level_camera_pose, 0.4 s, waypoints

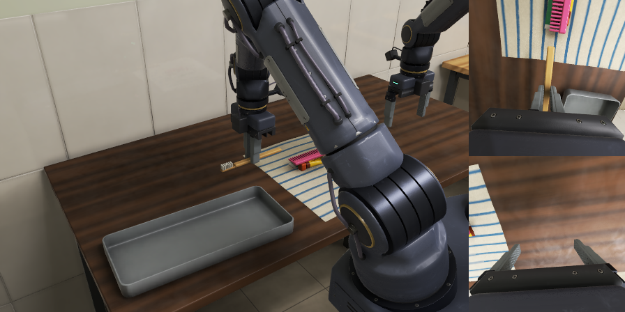R 442 520 1065, 0 100 0, 88 0 47, 110. L 28 527 888, -1 100 0, 54 0 -84, 12. Base. Camera 603, -1 51 86, 100 3 0
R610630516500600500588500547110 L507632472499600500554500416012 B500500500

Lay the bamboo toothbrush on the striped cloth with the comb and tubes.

R611630516500600500588500547110 L538631490499600500552500415008
